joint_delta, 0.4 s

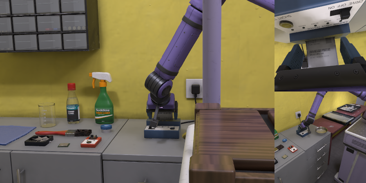R joints -31 62 22 95 -111 46 136, 797 399 80, 70 1 -72, -1 100 0, 86. Camera -556 252 413, 97 18 -18, 17 -98 -3

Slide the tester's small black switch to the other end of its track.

R488495513505539505479500
